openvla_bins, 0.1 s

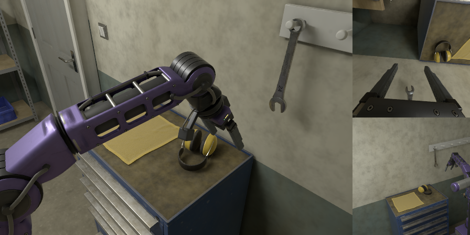R 123 50 685, 39 53 75, -67 -40 62, 73. Camera 1698, -1 -84 -55

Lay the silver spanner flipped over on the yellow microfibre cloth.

138 122 135 137 136 121 223
